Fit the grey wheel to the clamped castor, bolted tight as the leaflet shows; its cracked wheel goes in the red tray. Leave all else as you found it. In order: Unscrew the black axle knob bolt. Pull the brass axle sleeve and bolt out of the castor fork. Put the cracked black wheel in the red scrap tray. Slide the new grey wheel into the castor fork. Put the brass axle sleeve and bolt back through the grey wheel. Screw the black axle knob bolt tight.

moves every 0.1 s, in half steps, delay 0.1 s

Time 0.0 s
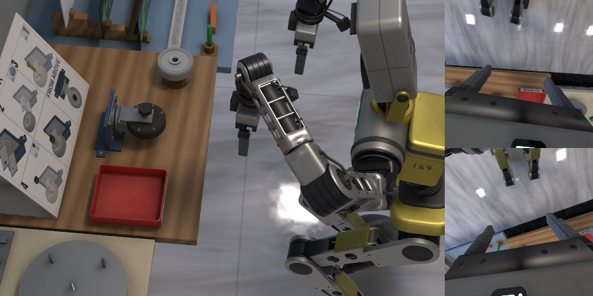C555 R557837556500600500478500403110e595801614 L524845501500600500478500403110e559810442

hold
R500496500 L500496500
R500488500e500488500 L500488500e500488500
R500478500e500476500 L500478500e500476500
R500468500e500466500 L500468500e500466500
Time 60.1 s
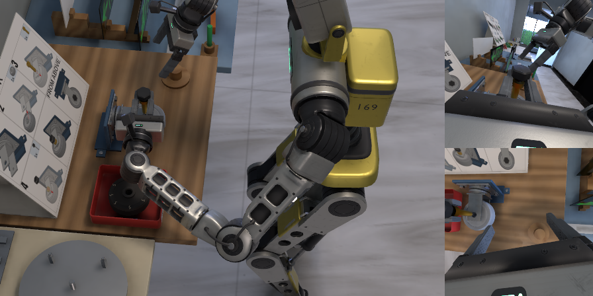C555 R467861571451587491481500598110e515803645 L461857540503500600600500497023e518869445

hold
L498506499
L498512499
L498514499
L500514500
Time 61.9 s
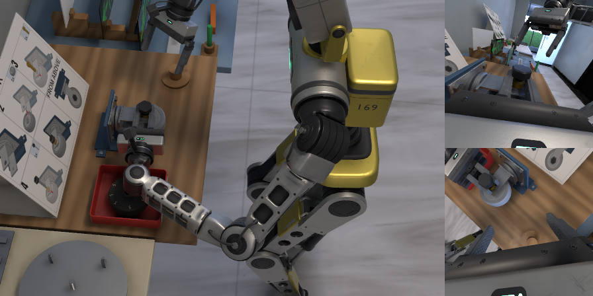C555 R468861569470587460420500560110e523806652 L461871540503500600600500497023e521873449

hold
hold
R497494469512454496490 L498500499500500500531
R493488438523410491479
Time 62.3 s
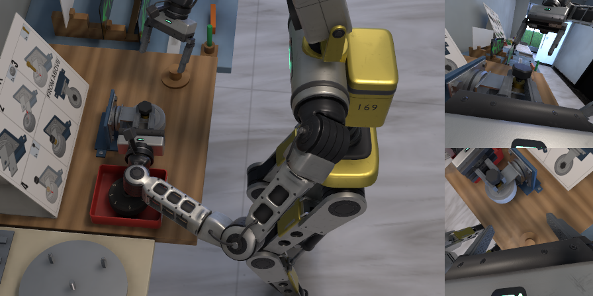C555 R469861569472586458416500554110e523807652 L461871540503500600600500497023e521873449

R488488425526394493500
R488486427524392499490 L501500496
R488486432524392507500e421482383 L500494471
R485486432523392513489e436480379 L498488441
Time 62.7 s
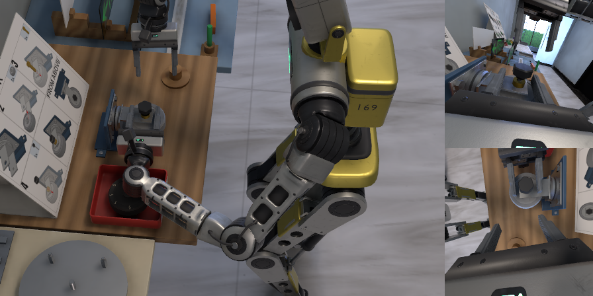C555 R466858554506594467401500483079e503804632 L460871539503500600600500497054e521873448

R481486435521392516500e451484381 L497478424
R480494439518392519490e467490394 L498470420
R482514455513394523500e480500422 L498462412
R485534468508394524496e489508455 L497460414
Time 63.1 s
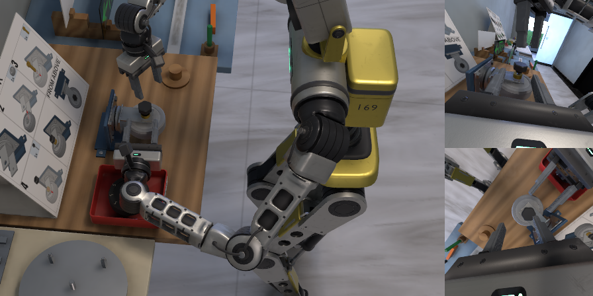C555 R463855540513599492446500416058e492801607 L460867524503500600600500497054e524870440

R490546486501392520500 L498472448
R495552497499392512500 L498490484
R497550501498394506500
R500542500499400502500
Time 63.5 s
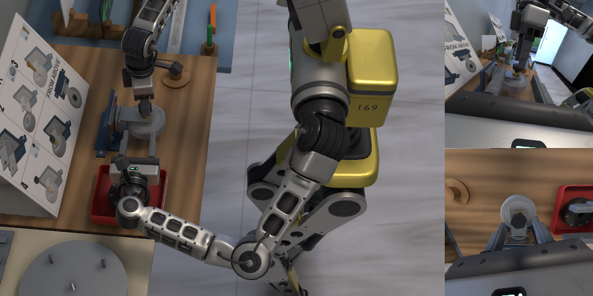C555 R460865536501600500525500403054e490805601 L459861512503500600600500497054e526866434

R500524500500438500500
R500508500500480500500
hold
hold
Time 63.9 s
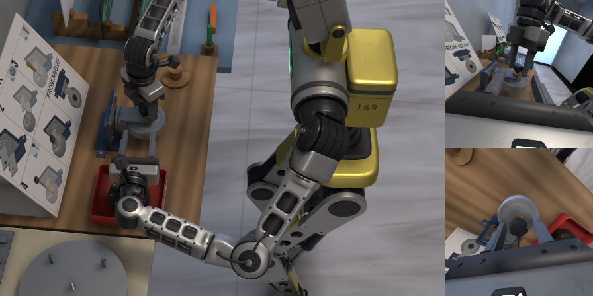C555 R460871536500600500567500426054e489809601 L459861512503500600600500497054e526866434

R500500500500500500460
R500500500500500500460
R500500500500500500461
hold
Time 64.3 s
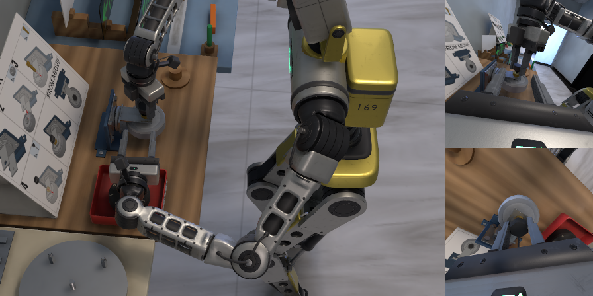C555 R460871536500600500567500426034e489809601 L459861512503500600600500497054e526866434

R500500500500508500500
R500500500500550500500
R500500500500594500500
R500500500500614500500e501486496
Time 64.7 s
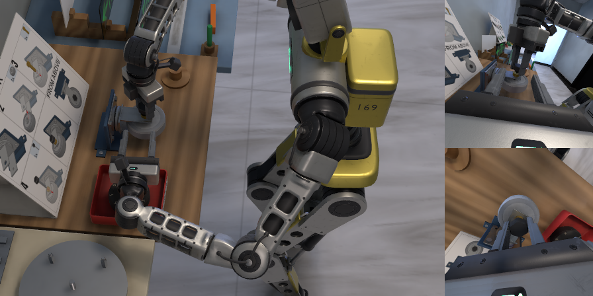C555 R460871536500600500554500416034e489809601 L459861512503500600600500497054e526866434

R500500500500618500500
R500500500500618500500
R500500500500618500500
R500500500500618500500
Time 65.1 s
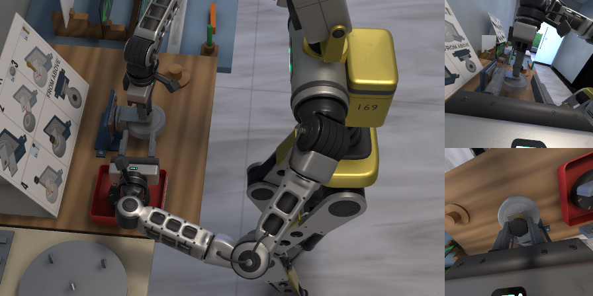C555 R460871536500600500469500405034e490807601 L459861512503500600600500497054e526866434

R500500500500618500500
R500500500500618500500e502484497
R500500500500618500500
R500500500500618500500
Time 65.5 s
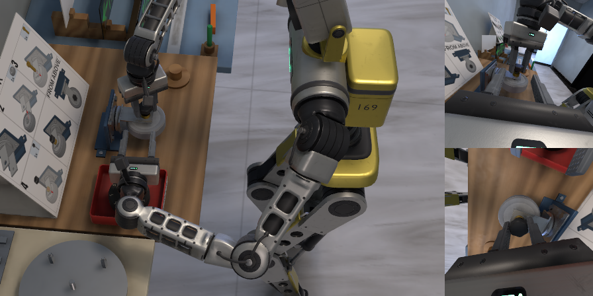C555 R460871536500600500406500465034e490804600 L459861512503500600600500497054e526866434

R500500500500618500500
R500500500500618500500
R500500500500618500500e503482495
R500500500500618500500
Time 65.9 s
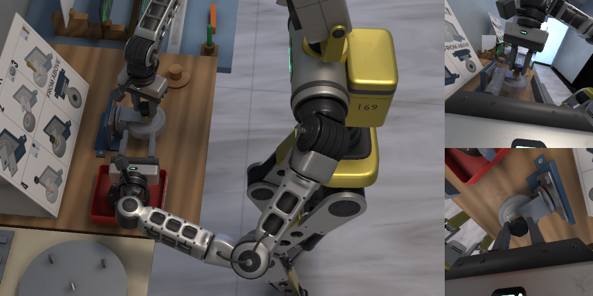C555 R460871536500600500414500551034e490802600 L459861512503500600600500497054e526866434

R500500500500618500500
R500500500500618500500
R500500500500618500500
R500500500500618500500e506478492
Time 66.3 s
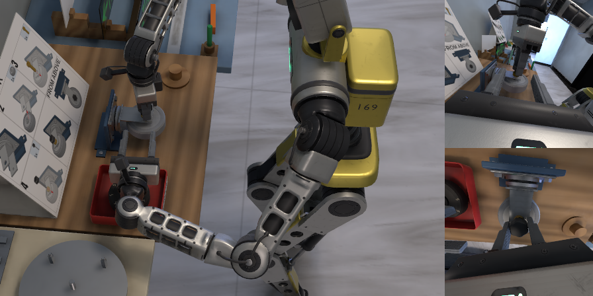C555 R460871536500600500487500599034e491798599 L459861512503500600600500497054e526866434

R500500500498618499500
R500500500500618500500
R500500500500618500500
R500500500498618499500
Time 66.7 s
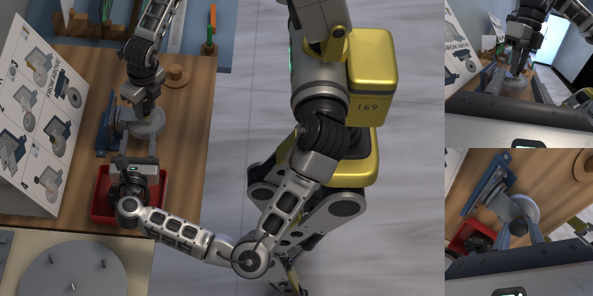C555 R460871536500600500569500572034e492794596 L459861512503500600600500497054e526866434

R500500500500602500510
R500500500500518500500
R500500500500428500500
R500500500500390500500
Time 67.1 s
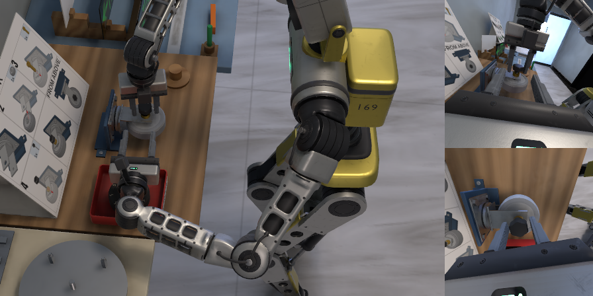C555 R460871536500600500597500523044e493791595 L459861512503500600600500497054e526866434

R500500500498382499500e496516509
R500500500500382500500
R500500500500382500500
R500500500500382500500
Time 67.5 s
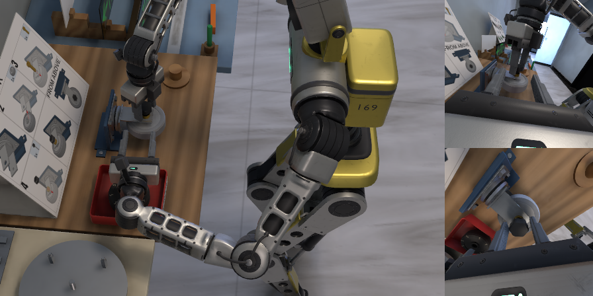C555 R460871536500600500546500589044e492795597 L459861512503500600600500497054e526866434

R500500500500382500500
R500500500500382500500
R500500500500382500500
R500500500499384502500
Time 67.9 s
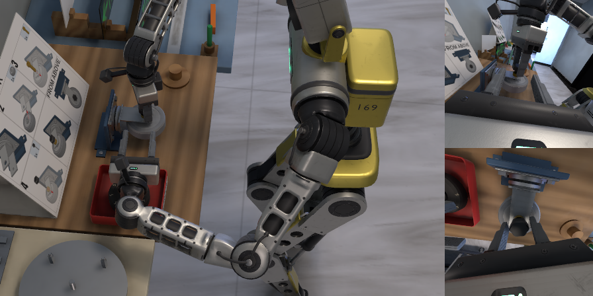C555 R460871536500600500459500591044e491800599 L459861512503500600600500497054e526866434

R500500500500384500500e500508507
R500500500500382500500
R501500498500382500500
R500500500500382500500
